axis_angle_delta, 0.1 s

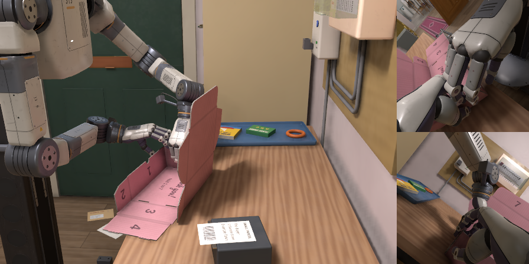R 316 130 833, 64 10 -77, 76 11 64, 48, tips 15 18 125, 21 75 125, 5 87 127, -12 76 122, -28 77 110. L 376 116 805, 7 21 -97, 26 94 22, 4, tips 16 -36 124, 20 -55 123, 4 -55 123, -12 -56 120, -27 -56 109. Base. Camera 564 -1086 1331, -10 94 -34, 99 10 -2

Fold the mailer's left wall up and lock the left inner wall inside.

right position: 0.5 -0.2 -1.4; rotation: -0.22 0.98 0.00 2.5; gripper: 3.3; thumb: 0.0 0.0 0.0; index: 0.0 0.0 0.0; middle: 0.0 -2.0 -0.1; ring: 0.0 0.0 0.0; little: 0.0 0.0 0.0
left position: 0.2 -0.1 -0.4; rotation: -0.47 0.87 -0.12 0.1; gripper: 0.0; thumb: 0.3 -2.7 -1.2; index: 0.0 1.5 -0.6; middle: 0.0 0.5 -0.2; ring: 0.0 0.0 0.0; little: 0.0 0.0 0.0
base: 0.0 0.0 0.0
